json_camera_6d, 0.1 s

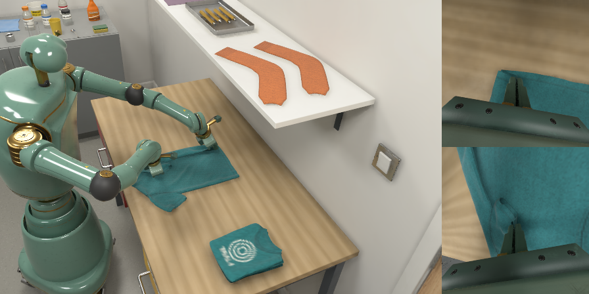R -265 98 1645, 1 41 91, 35 85 -39, 2. L -26 -2 1793, 37 48 80, 39 70 -60, 2. Base. Camera 1142, 3 -78 -62
{"right": {"position": [-0.265, 0.098, 1.645], "rotation": [0.936, -0.323, 0.138, 0.351, 0.852, -0.388], "gripper": 0.002}, "left": {"position": [-0.026, -0.002, 1.793], "rotation": [0.847, -0.526, -0.072, 0.386, 0.703, -0.597], "gripper": 0.002}, "base": [0.000, 0.000, 0.000]}

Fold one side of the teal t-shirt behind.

{"right": {"position": [-0.265, 0.098, 1.646], "rotation": [0.937, -0.322, 0.139, 0.350, 0.852, -0.389], "gripper": 0.002}, "left": {"position": [-0.027, -0.003, 1.794], "rotation": [0.847, -0.526, -0.073, 0.386, 0.704, -0.597], "gripper": 0.000}, "base": [0.000, 0.000, 0.000]}
